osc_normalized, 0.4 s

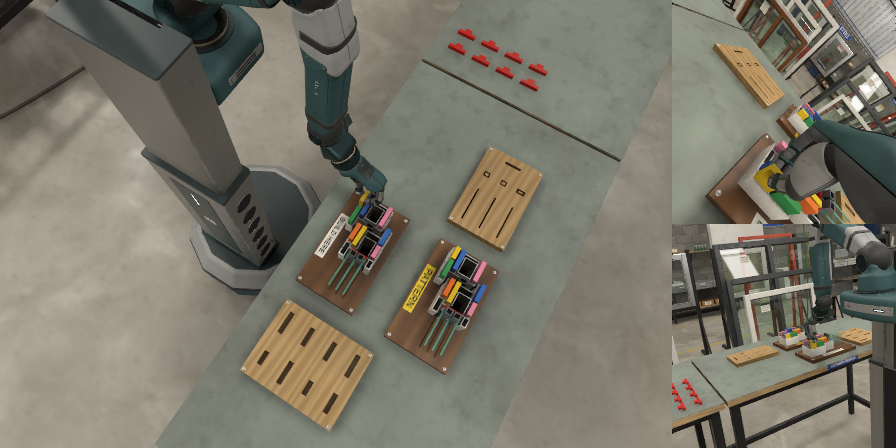R 40 -430 959, -10 -1 -100, 6 -100 1, 6, tips 16 35 124, 21 56 125, 4 56 126. Base. Camera -373 -582 1960, 29 16 -94, 53 -85 2

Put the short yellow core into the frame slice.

[-0.001, 0.002, -0.027, 0.000, 0.000, 0.000, 1.00, -0.009, -0.044, 0.018, 0.003, 0.029, 0.011, -0.003, 0.017, 0.012, 0.000, 0.000, 0.000]
